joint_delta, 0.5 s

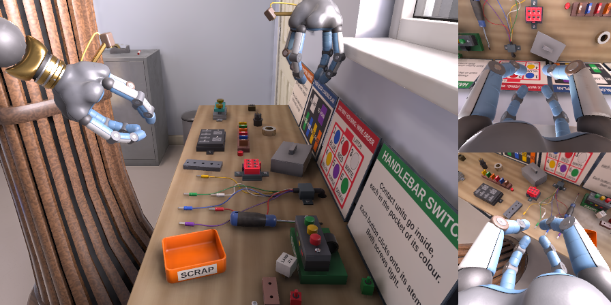R joints -12 -32 10 121 51 -66 66, 400 -77 1034, 36 68 -64, 42 -73 -54, 35, tips 0 -28 179, 27 0 179, 0 27 179, -27 0 179. L joints 60 43 -85 99 45 -98 22, 642 279 1100, 2 -4 -100, -98 19 -3, 52, tips 0 36 179, 36 0 178, 0 -36 179, -36 0 179. Torso joints 686. Base. Camera 938 -517 1275, -51 74 -43, 83 56 -1

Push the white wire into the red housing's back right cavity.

R500500500500500500500501t500500499i500500500m500500500r500500500 L500500500500500500500501t500499499i500500500m500500500r500500500 B501508484
